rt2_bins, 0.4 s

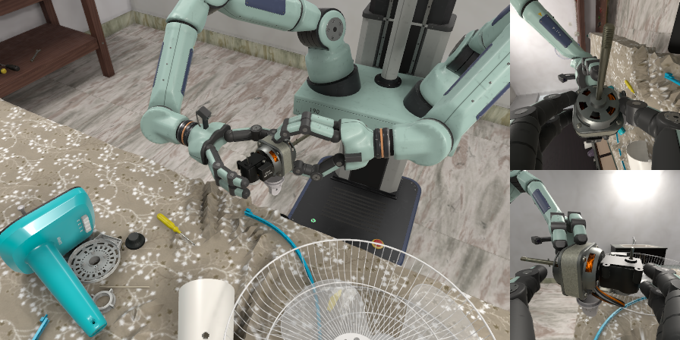R 663 -141 226, 9 100 2, 99 -9 -6, 143, tips 0 -84 177, 15 82 178, -15 82 178. L 623 -100 242, 26 -94 -24, -6 23 -97, 61, tips 0 45 176, 15 -35 178, -15 -42 178. Camera 1224 128 777, -65 -33 -68, -45 90 -1

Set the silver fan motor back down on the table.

0 129 131 127 128 128 128 27 128 132 128 128 125 128 128 125 128 128 128 128 128 128 128 178 128 128 128 128 128 128 128 128 128
